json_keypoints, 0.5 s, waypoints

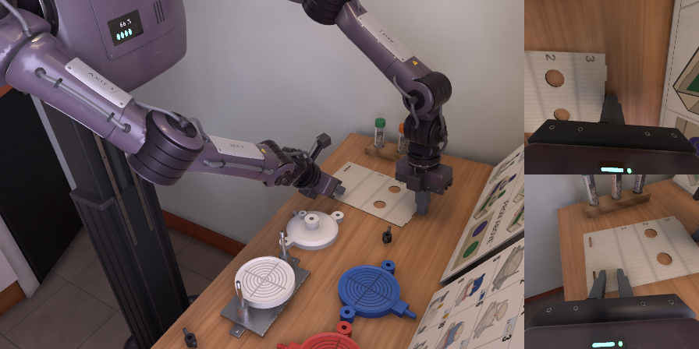R 347 292 18, 21 69 -69, 95 -30 0, 20. L 555 307 13, 8 -1 -100, 97 -22 8, 0. Base. Camera 744 -539 737, -48 65 -58, 84 53 -11
{"right": {"points": [321.6, 209.3, 101.2, 328.3, 297.8, 18.0, 366.3, 285.8, 17.9]}, "left": {"points": [545.2, 308.8, 132.4, 564.4, 305.1, 13.6, 545.0, 309.5, 12.0]}, "base": [0.0, 0.0, 0.000]}

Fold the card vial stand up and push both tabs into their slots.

{"right": {"points": [322.2, 208.2, 91.2, 328.6, 295.0, 6.2, 366.5, 283.0, 6.1]}, "left": {"points": [542.4, 326.0, 139.9, 557.8, 308.7, 21.7, 538.0, 313.2, 20.2]}}
